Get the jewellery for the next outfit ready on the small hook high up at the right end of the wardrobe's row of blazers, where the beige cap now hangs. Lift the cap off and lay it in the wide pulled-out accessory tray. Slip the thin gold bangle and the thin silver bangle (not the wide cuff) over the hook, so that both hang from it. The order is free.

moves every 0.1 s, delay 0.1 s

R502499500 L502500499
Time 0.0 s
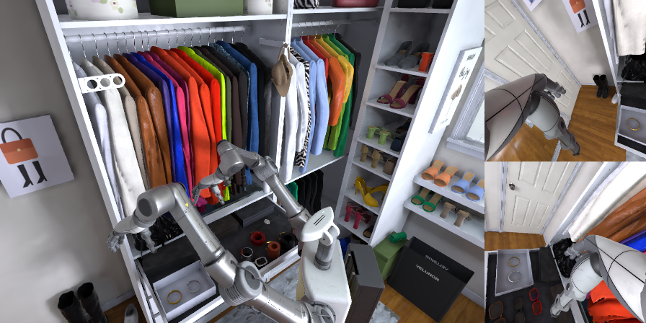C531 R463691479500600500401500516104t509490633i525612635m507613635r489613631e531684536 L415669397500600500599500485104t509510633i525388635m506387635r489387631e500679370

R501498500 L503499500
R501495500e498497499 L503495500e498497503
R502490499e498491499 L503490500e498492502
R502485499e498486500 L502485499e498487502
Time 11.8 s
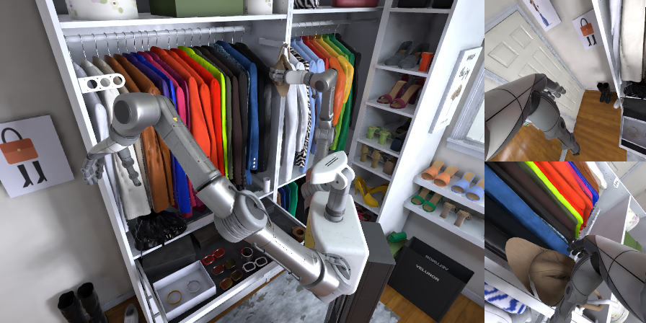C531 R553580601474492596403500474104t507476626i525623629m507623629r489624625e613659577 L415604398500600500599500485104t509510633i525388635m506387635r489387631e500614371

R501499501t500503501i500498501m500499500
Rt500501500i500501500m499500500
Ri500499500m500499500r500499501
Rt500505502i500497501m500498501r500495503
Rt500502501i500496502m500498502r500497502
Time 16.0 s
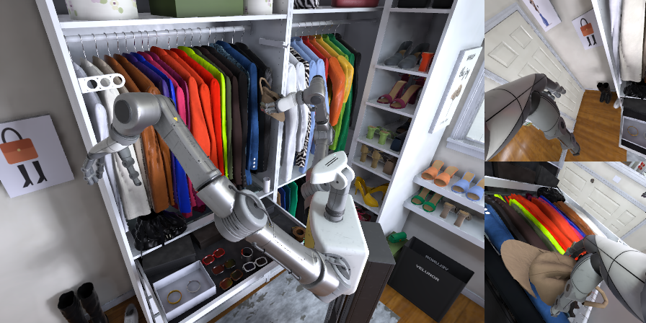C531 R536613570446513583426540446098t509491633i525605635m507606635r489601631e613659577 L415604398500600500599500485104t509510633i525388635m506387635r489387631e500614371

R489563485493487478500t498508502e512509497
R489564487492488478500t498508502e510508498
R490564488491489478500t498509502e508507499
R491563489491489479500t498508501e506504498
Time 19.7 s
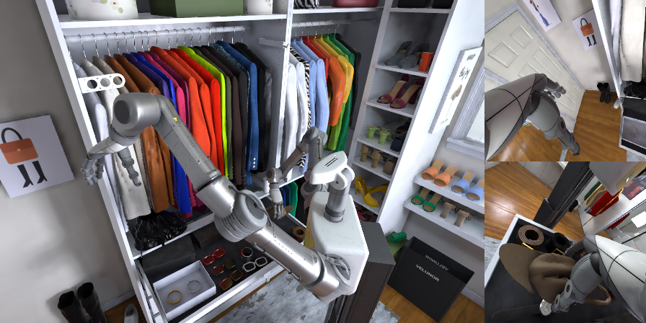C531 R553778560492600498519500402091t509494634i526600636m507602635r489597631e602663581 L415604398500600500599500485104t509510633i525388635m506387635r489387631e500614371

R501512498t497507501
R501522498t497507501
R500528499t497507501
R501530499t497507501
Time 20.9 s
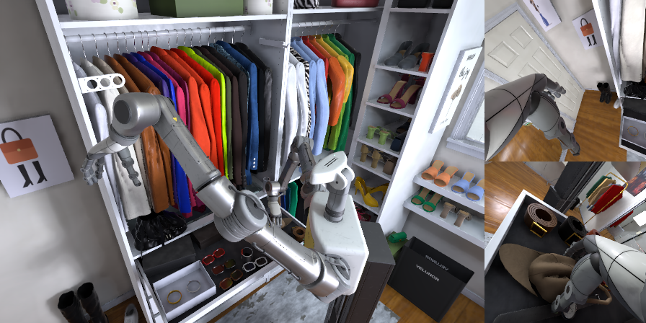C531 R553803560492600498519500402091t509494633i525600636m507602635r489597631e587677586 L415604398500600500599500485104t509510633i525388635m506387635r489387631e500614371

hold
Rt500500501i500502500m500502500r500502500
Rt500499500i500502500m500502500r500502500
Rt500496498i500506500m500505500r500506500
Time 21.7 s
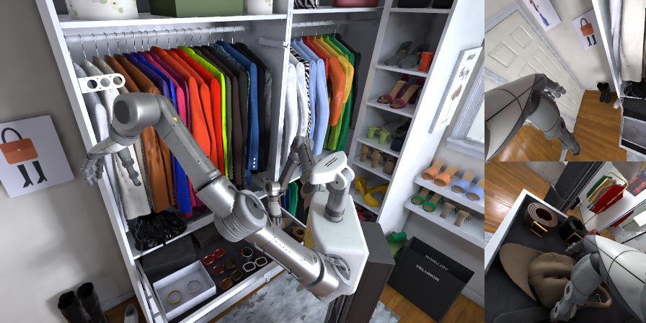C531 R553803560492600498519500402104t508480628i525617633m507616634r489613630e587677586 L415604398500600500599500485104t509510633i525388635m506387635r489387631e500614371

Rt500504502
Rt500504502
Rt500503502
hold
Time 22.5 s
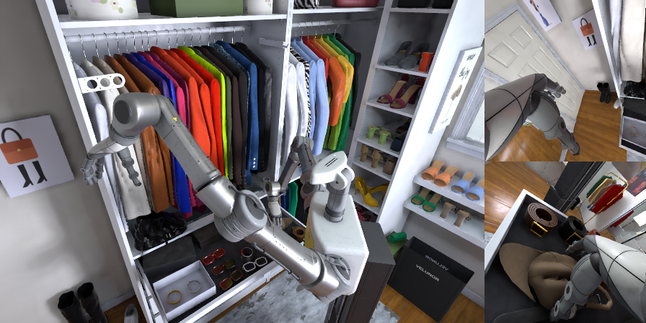C531 R553803560492600498519500402104t508484630i525617632m507617633r489617629e587677586 L415604398500600500599500485104t509510633i525388635m506387635r489387631e500614371

hold
R501488499
R501476499
R501465499
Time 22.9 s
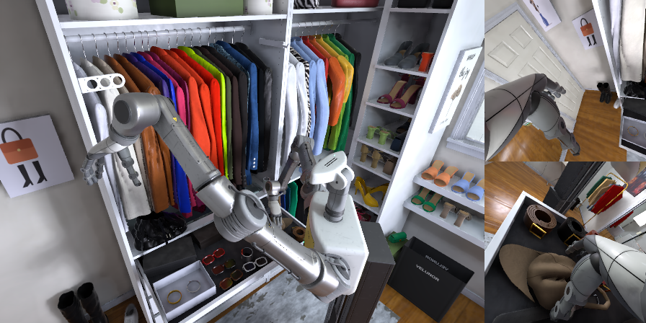C531 R553800560492600498520500402104t508485630i525617632m507617633r489617629e588676586 L415604398500600500599500485104t509510633i525388635m506387635r489387631e500614371

R501459498
R499454496500501501500
R495453493499503501500
R483462482498509502500
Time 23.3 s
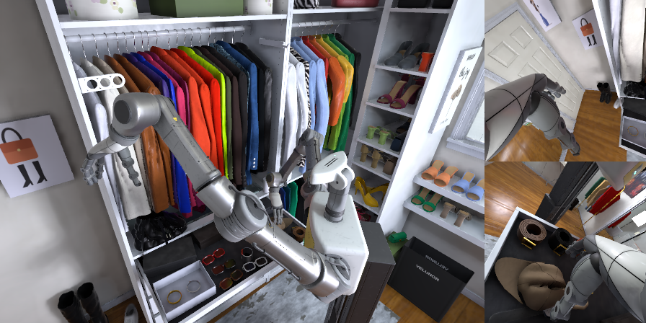C531 R552781559490599499518501402104t508485630i525617632m507617633r489617629e601664582 L415604398500600500599500485104t509510633i525388635m506387635r489387631e500614371

R469474470497516503500
R457485462496522503500
R451492460496525502500t500502501i500497501m499497501r500499501
R448496461497527501500t501505503i500494503m499494502r500496503
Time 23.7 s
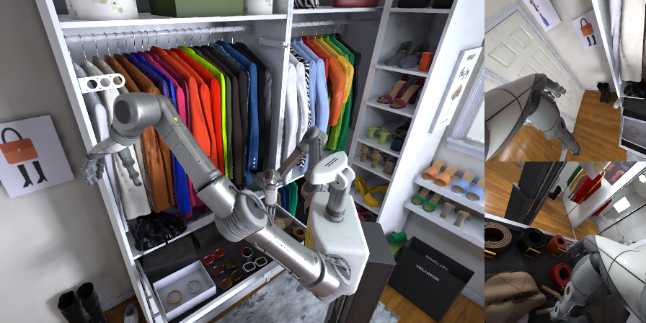C531 R535773545487599498489497401104t508486631i525617632m507617634r489617629e600663582 L415604398500600500599500485104t509510633i525388635m506387635r489387631e500614371

R447497464497528500500t501508503i500491503m500491502r500492502
R447496466496528499500t501510502i500489502m500489501r500490502
R446494466494527499500t502511501i500490500m500489500r500489500
R444490466493527499500t501508500i500496500m500495500r500494500
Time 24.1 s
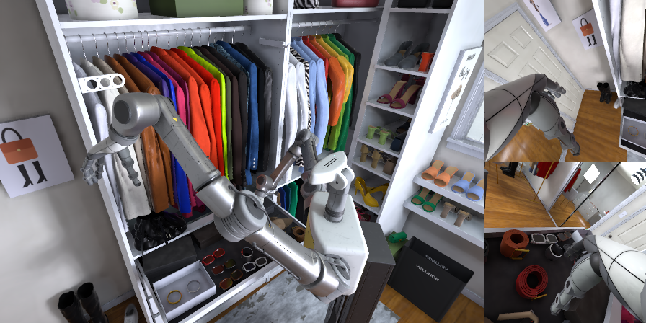C531 R513772531489599498452493413091t510497634i525604636m506604635r489607631e588669585 L415604398500600500599500485104t509510633i525388635m506387635r489387631e500614371

R443485466492526498500t500501500i500497500m500496500r500495500
R443479466491526498500t500499500
R443475467491526498500t499500500i500499500m500499500
R445472468491526496500t500506500i500499500e447486488
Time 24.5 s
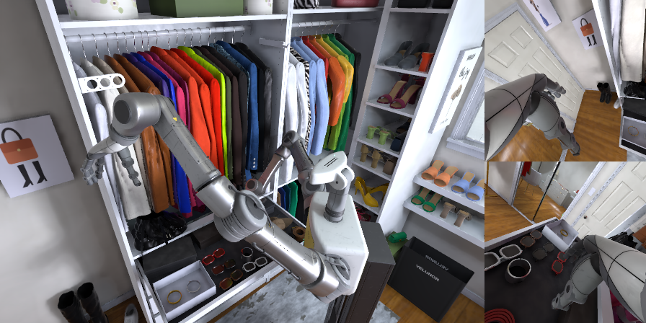C531 R493766519491599490426487434086t510499634i525601636m506601635r489602631e573670584 L415604398500600500599500485104t509510633i525388635m506387635r489387631e500614371

R447471469492526494500t500499500e445481483
R450474470495525493500t500499500i501500500
R451478471498526492500t500499500i500499500
R453485470500526491500e440483467
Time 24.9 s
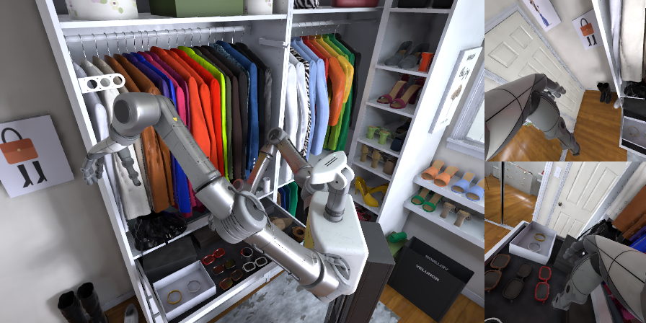C531 R471756506496598482406490467085t510499634i525601636m506601635r489602631e551662577 L415604398500600500599500484104t509510633i525388635m506387635r489387631e500613370

R456492467502526491500e439490462
R462501462505526491500
R465507457507526492500
R470513450508526494500i500501500e433496431
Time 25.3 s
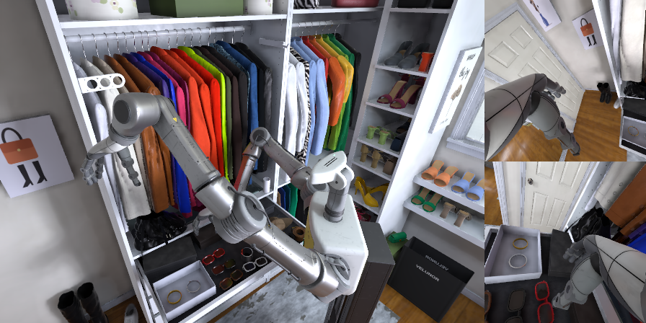C531 R453754492504599485400505503084t510501634i525600635m506601635r489602631e527655561 L415604398500600500599500485104t509510633i525388635m506387635r489387631e500613370

R475516446508526496500e437502422
R482520444509526498500e444509418
R486521444509527500500e452517417
R490522448508526502500e462522420
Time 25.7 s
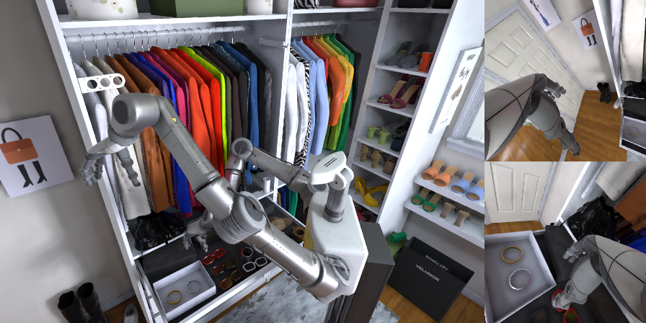C531 R443761471506600493409509540084t510501634i525601635m506601635r489602631e502655531 L415604397500600500599500485104t509510633i525388635m506387635r489387631e501613370

R492522454507524503500
R494523466505519504500
R497524478503513504500
R499523490502507502500
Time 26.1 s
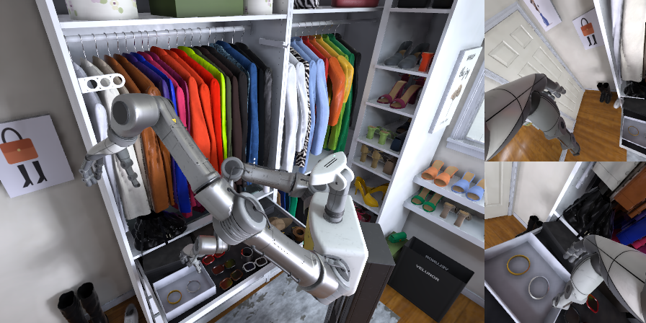C531 R439771454501600499426501567084t510501634i525601635m506601635r489602631e491664503 L415604396500600500599500485104t509510633i525388635m506387635r489387631e501613370

R500521497501503501500
R501513500
hold
hold
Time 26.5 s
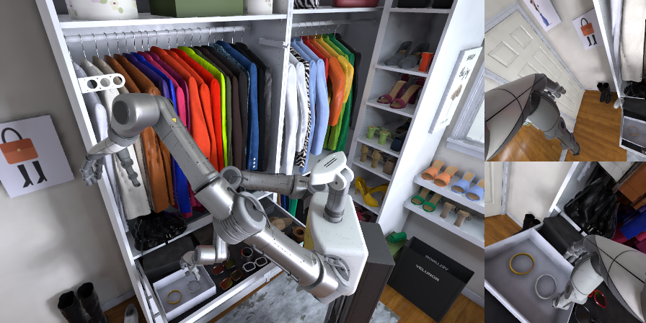C531 R439778452500600501429500570084t510501634i525601635m506601635r489602631e489672497 L415604397500600500599500485104t509510633i525388635m506387635r489387631e501613370

R502499500
hold
hold
R502499502
R502500503
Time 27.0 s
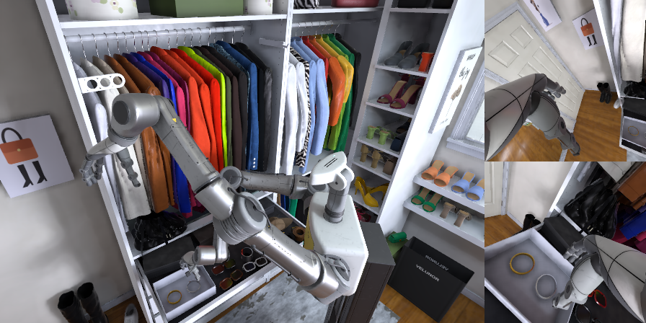C531 R439778452500600501429500570084t510501634i525601635m506601635r489602631e489672497 L415604397500600500599500485104t509510633i525388635m506387635r489387631e501613370

hold
R502499501
hold
hold
R501507500e499506496
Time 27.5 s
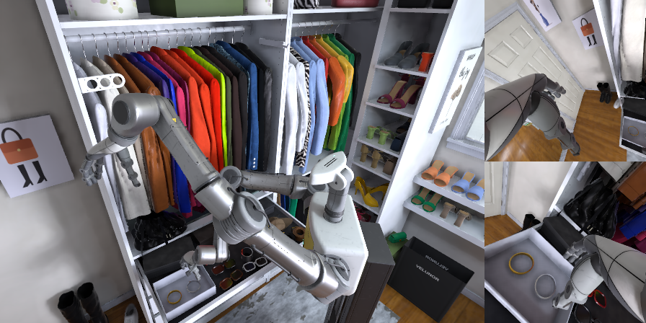C531 R439778453500600500429500570084t510501634i525601635m506601635r489602631e489672498 L415604397500600500599500485104t509510633i525388635m506387635r489387631e501613370

R501517501e498513495
R502525501e497522494
R501528501499501501500e497526495
R502533500e498529495 Le498502506
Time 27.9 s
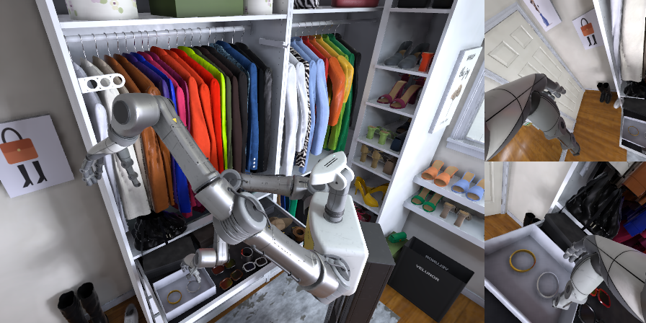C531 R439784453500600501429500570084t510501634i525601635m506601635r489602631e488677496 L415604397500600500599500485104t509510633i525388635m506387635r489387631e501613370

R501533501
R502529500e500533500
R501522501e502532507
R502516501
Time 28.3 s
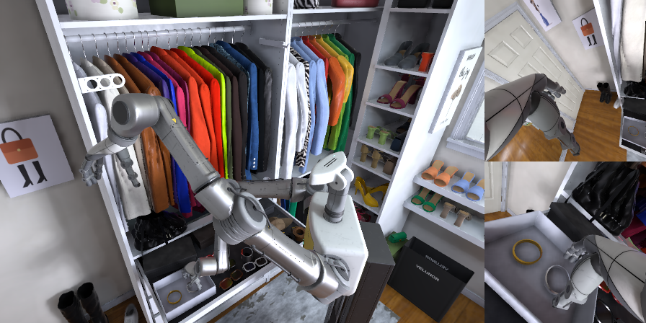C531 R439799452500600500429500571084t510501634i525601635m506601635r489602631e488692495 L415604397500600500599500485104t509510633i525388635m506387635r489387631e501613370

R502512502
R502509501
R501506500
hold
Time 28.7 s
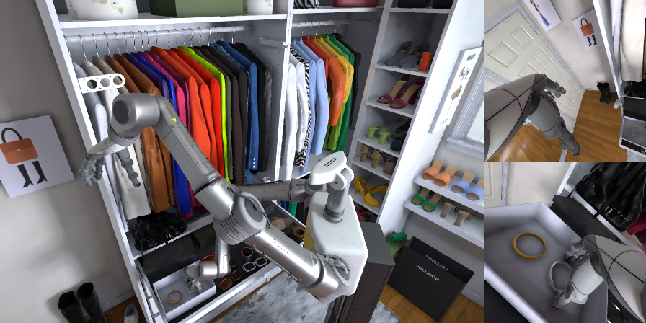C531 R439804453500600500429500571084t510501634i525601635m506601635r489602631e488696496 L415604397500600500599500485104t509510633i525388635m506387635r489387631e501613370

hold
hold
Rt500501500i500497500m500496501r500497500
Rt501505500i500493500m500493501r500493500
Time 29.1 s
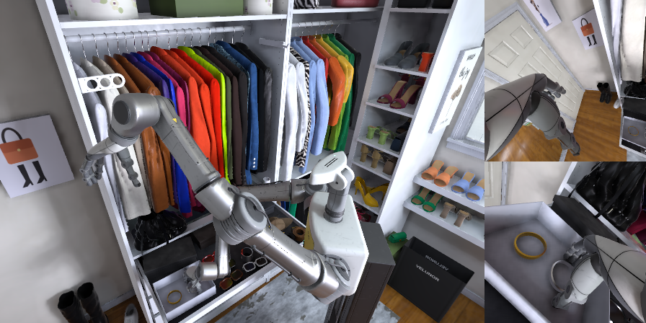C531 R439804452499600500429499571084t510501634i525601635m506601635r489602631e488696495 L415604397500600500599500485104t509510633i525388635m506387635r489387631e501613370

Rt501508500i500490500m500489500r500490500
Rt502510500i500489500m501488500r500489500
Rt502510500i500489500m500488500r500489500
Rt502510500i500490500m500490500r500490500
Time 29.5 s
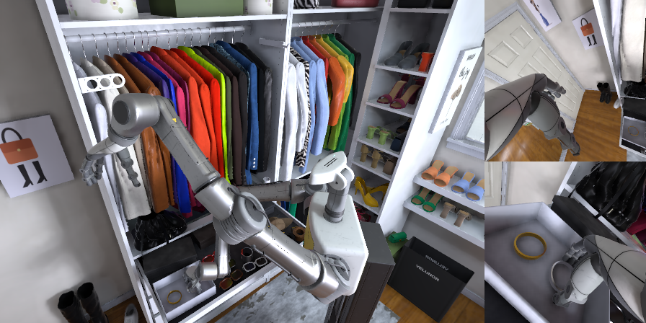C531 R439804452499600500429499571066t512508634i525589635m506591635r489590631e488696495 L415604397500600500599500485104t509510633i525388635m506387635r489387631e501613370

Rt500499500i500500499m500500501r500496500
R502501501t500505500i500499500m500499500
Rt500511500i499497500
Rt501514499i499494500m500498499
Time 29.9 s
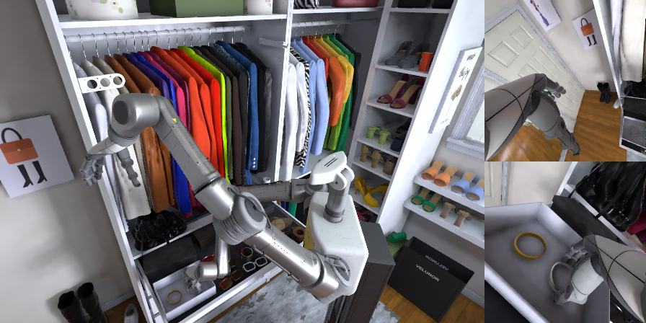C531 R439804452499600500429499571064t512508634i525587635m506589635r489584631e488696495 L415604397500600500599500485104t509510633i525388635m506387635r489387631e501613370

Rt500513499
Rt501513499i500492499m500495499r500498500
Rt500513499i500491499m500494500
Rt500513499
Rt500514499r500498500
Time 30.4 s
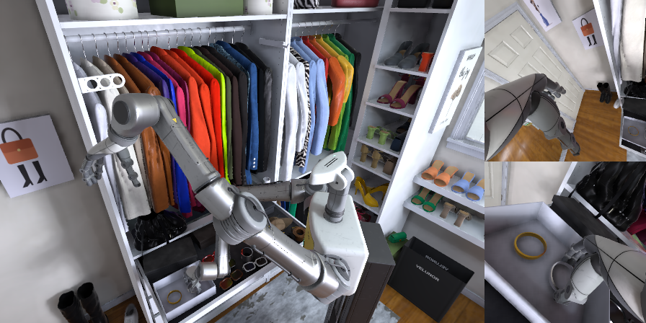C531 R439804452499600500429500571061t512510634i525587635m506589635r489584631e488696495 L415604397500600500599500485104t509510633i525388635m506387635r489387631e501613370

Rt500514499
Rt500514499
Rt500514499r500498499
R502497501t500514499i499492499
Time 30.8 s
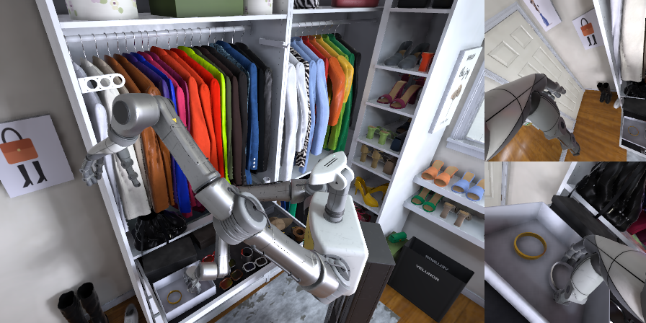C531 R439804452499600500429499571061t512510634i526586635m506589635r489583632e488696495 L415604397500600500599500485104t509510633i525388635m506387635r489387631e501613370

R502486501t500514499
R501472501t500514499r500499500
R501458501t500514499e498468506
R502449501t500514499e500462506
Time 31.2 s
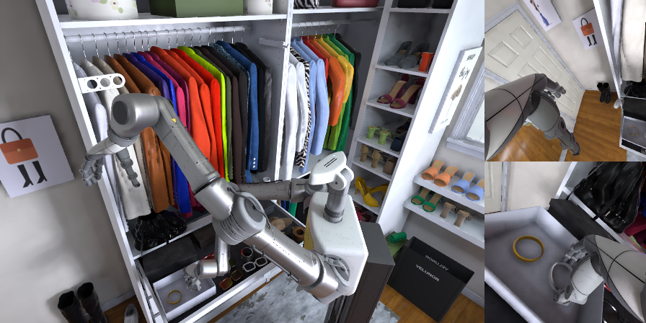C531 R439799452499600500429500571061t512510634i525586635m506589635r489583631e488692497 L415604397500600500599500485104t509510633i525388635m506387635r489387631e501613370

R502441502500500499500t500514499e503455510
R503435504t500514499e505454511
R505430508501501498500t500514499e509451515
R506428512501502498500t500514499e513449517
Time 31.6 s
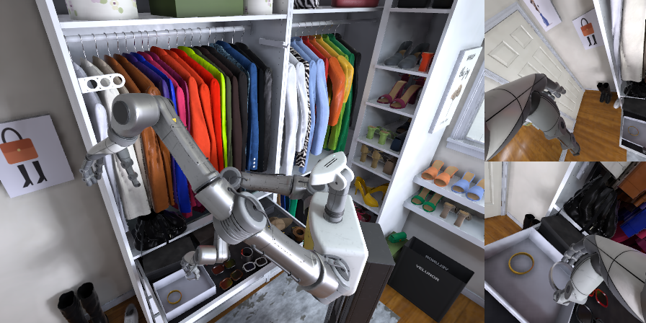C531 R439776453499600499429500571061t512510634i525586635m506589635r489583631e489673502 L415604397500600500599500485104t509510633i525388635m506387635r489387631e501613370

R508428516t500514499e517449520
R508427519t500514499m500495499e521451523
R509428523t500514499e525453526
R510430525500499500500t500514499e528457527
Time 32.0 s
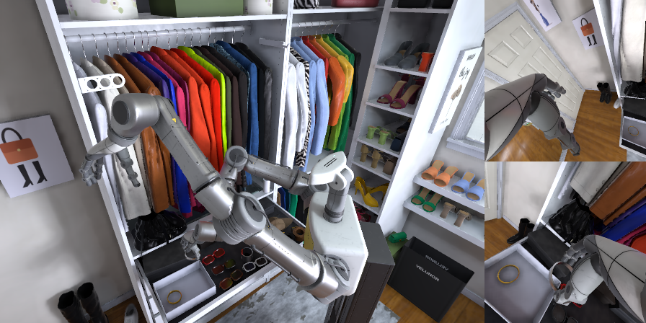C531 R442746459500600500431500572061t512510634i525586635m507589635r489583631e496652511 L415604397500600500599500484104t509510633i525388635m506387635r489387631e501613370

R511430527500499501500t500514499e531460529
R512431529501498502500t500514499i498492499e534464530
R513432530501497503500t500514499e537467530
R514433531501497504500t500515499e539471530
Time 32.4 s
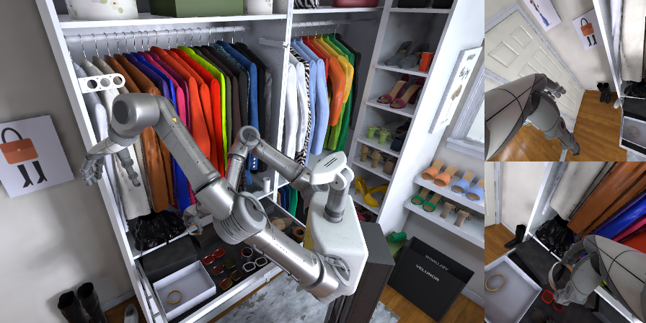C531 R446717470498600500429499571061t512510634i525586635m507589635r489583631e509634523 L415604397500600500599500484104t509510633i525388635m506387635r489387631e501613370

R515433532502497505500t500515499e541475530
R517433532503496506500t500515499e542479529
R518434532503496506500t500514499e543483528
R520435531503496507500t500514499e544487526
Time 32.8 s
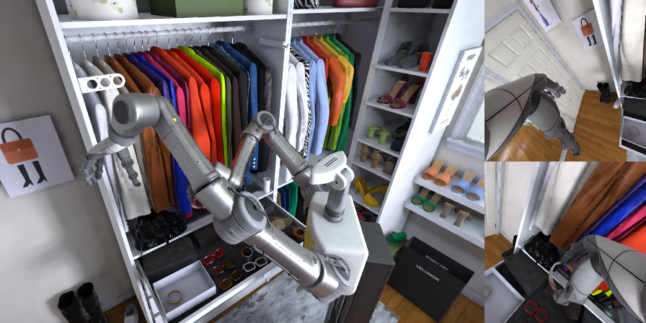C531 R451690483490600501426492567061t512510634i525586635m506588635r489583631e527622537 L415604397500600500599500485104t509510633i525388635m506387635r489387631e501613370

R521436531505496509500t500515499e543490525
R523436531506496510500t500515499e542493523
R524436530507497510500t500515499e541496521
R526438529507497511500t500514499e539500519
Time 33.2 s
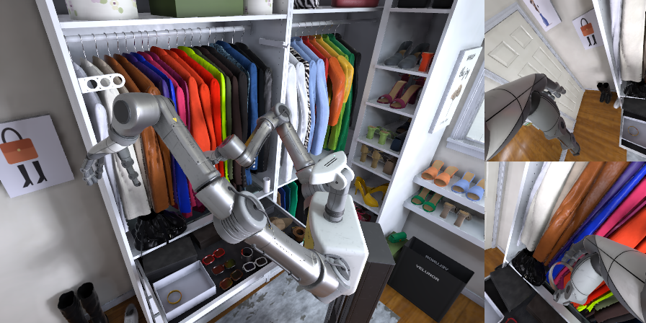C531 R458663497477597506424478561061t512510634i525586635m506588635r489583631e547618548 L415604398500600500599500484104t509510633i525388635m506387635r489387631e500613370

R528438529508498512500t500514499e537502519
R529440529509498512500t500515499e535504518
R531441530510499513500t500515499e533507516
R532443531510501513500t499515499r501499500e531510515
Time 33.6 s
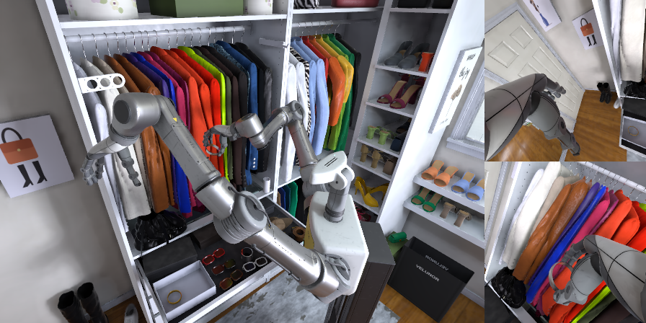C531 R469637510461591515427459555061t512510634i525586635m506588635r489583631e564618557 L415604398500600500599500484104t509510633i525388635m506387635r489387631e500613370

R534445532510502514500t499514499e529511514
R536446532511503514500t499515499
R538448533512505515500t499515499
R539451533511506515500t499515499
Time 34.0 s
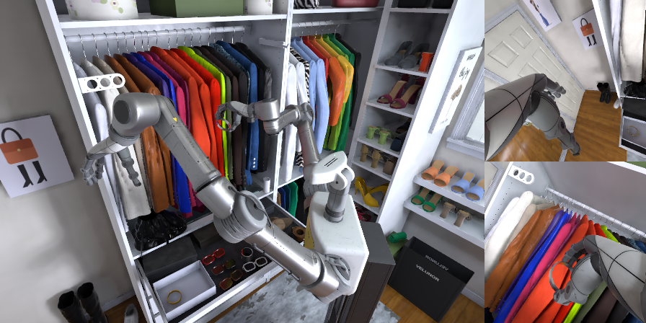C531 R483610527442576530440436548061t512510634i525586635m506588635r489583631e580625566 L415604398500600500599500485104t509510633i525388635m506387635r489387631e500613370

R540454535511508515500t499515499
R541455536512510516500t499515499
R543458537513511516500t499515499
R544460536513513516500t499515499e509520512
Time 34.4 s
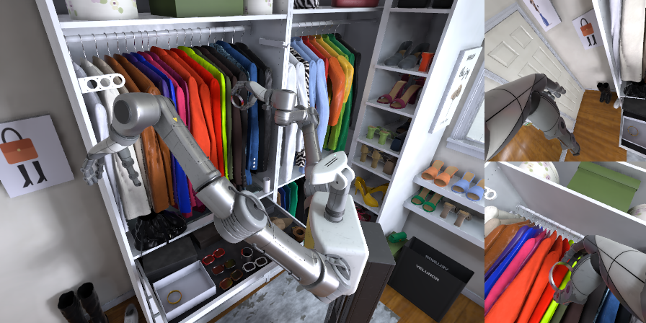C531 R497593541433558545459420543061t512510634i525586635m506588635r489583631e586631570 L415604398500600500599500485104t509510633i525388635m506387635r489387631e500614370

R546461535513515516500t499515499
R548463533513517516500t499515499
R550463529512518516500t499515499
R552463525512520515500t499515499
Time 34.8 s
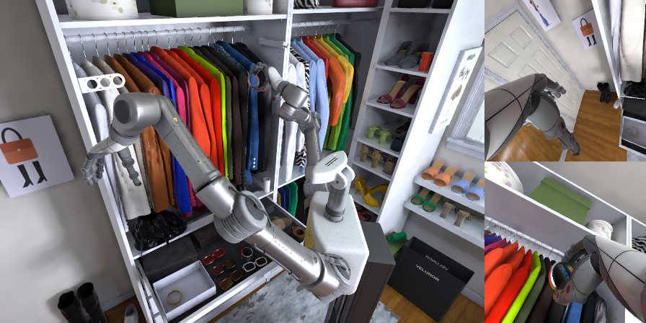C531 R516576558434533567487406533061t512510634i525586635m506588635r489583631e591639574 L415604398500600500599500484104t509510633i525388635m506387635r489387631e500613370

R554463521511521514500t499515499
R555463517509522514500t499515499
R556463512507522514500t499515499
R551466509505520512500t499515499
